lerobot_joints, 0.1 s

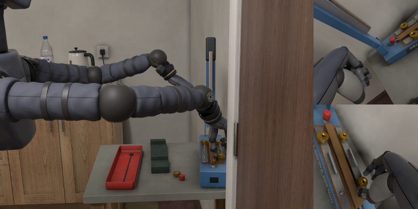R joints 89 18 -99 57 -96 48 -161, 722 -71 81, -3 -1 -100, 90 43 -3, 16, tips 15 25 124, 15 69 125, 6 44 74, -10 40 66, -21 39 60. L joints 72 42 -59 84 61 -73 21, 668 240 151, 0 0 -100, -97 24 0, 0, tips 21 -44 80, 18 -47 124, 6 -43 74, -10 -40 66, -23 -38 59. Torso joints 677. Base. Camera 374 -1163 525, 13 96 -24, 99 -14 -2
{"right_j1.pos": 89.2, "right_j2.pos": 17.7, "right_j3.pos": -98.6, "right_j4.pos": 57.4, "right_j5.pos": -96.4, "right_j6.pos": 48.4, "right_j7.pos": -161.4, "right_grip.pos": 17, "right_thumb_x.pos": 15.3, "right_thumb_y.pos": 25.2, "right_thumb_z.pos": 124.3, "right_index_x.pos": 15.2, "right_index_y.pos": 68.9, "right_index_z.pos": 125.4, "right_middle_x.pos": 6.4, "right_middle_y.pos": 43.8, "right_middle_z.pos": 74.2, "right_ring_x.pos": -9.6, "right_ring_y.pos": 40.4, "right_ring_z.pos": 65.8, "right_little_x.pos": -21.4, "right_little_y.pos": 38.7, "right_little_z.pos": 59.9, "left_j1.pos": 72.4, "left_j2.pos": 42.4, "left_j3.pos": -58.8, "left_j4.pos": 83.6, "left_j5.pos": 61.1, "left_j6.pos": -72.6, "left_j7.pos": 21.3, "left_grip.pos": 0, "left_thumb_x.pos": 21.0, "left_thumb_y.pos": -44.3, "left_thumb_z.pos": 80.1, "left_index_x.pos": 17.8, "left_index_y.pos": -47.0, "left_index_z.pos": 124.3, "left_middle_x.pos": 6.0, "left_middle_y.pos": -43.4, "left_middle_z.pos": 74.2, "left_ring_x.pos": -10.0, "left_ring_y.pos": -39.9, "left_ring_z.pos": 66.3, "left_little_x.pos": -22.5, "left_little_y.pos": -38.4, "left_little_z.pos": 59.5, "t1.pos": 677.4, "forward.pos": 0.0, "left.pos": 0.0, "turn_left.pos": 0.0}

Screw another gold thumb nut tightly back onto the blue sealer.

{"right_j1.pos": 89.1, "right_j2.pos": 17.8, "right_j3.pos": -98.7, "right_j4.pos": 57.6, "right_j5.pos": -96.6, "right_j6.pos": 48.3, "right_j7.pos": -161.2, "right_grip.pos": 17, "right_thumb_x.pos": 14.9, "right_thumb_y.pos": 26.9, "right_thumb_z.pos": 124.3, "right_index_x.pos": 15.4, "right_index_y.pos": 67.6, "right_index_z.pos": 125.2, "right_middle_x.pos": 6.3, "right_middle_y.pos": 43.6, "right_middle_z.pos": 74.0, "right_ring_x.pos": -9.7, "right_ring_y.pos": 40.6, "right_ring_z.pos": 65.6, "right_little_x.pos": -21.2, "right_little_y.pos": 38.6, "right_little_z.pos": 59.9, "left_j1.pos": 72.5, "left_j2.pos": 42.4, "left_j3.pos": -58.8, "left_j4.pos": 83.5, "left_j5.pos": 61.1, "left_j6.pos": -72.5, "left_j7.pos": 21.3, "left_grip.pos": 0, "left_thumb_x.pos": 21.0, "left_thumb_y.pos": -44.5, "left_thumb_z.pos": 80.2, "left_index_x.pos": 17.7, "left_index_y.pos": -47.4, "left_index_z.pos": 124.7, "left_middle_x.pos": 6.0, "left_middle_y.pos": -43.4, "left_middle_z.pos": 74.1, "left_ring_x.pos": -9.5, "left_ring_y.pos": -40.2, "left_ring_z.pos": 66.4, "left_little_x.pos": -22.5, "left_little_y.pos": -38.4, "left_little_z.pos": 59.4, "t1.pos": 677.3, "forward.pos": 0.0, "left.pos": 0.0, "turn_left.pos": 0.0}
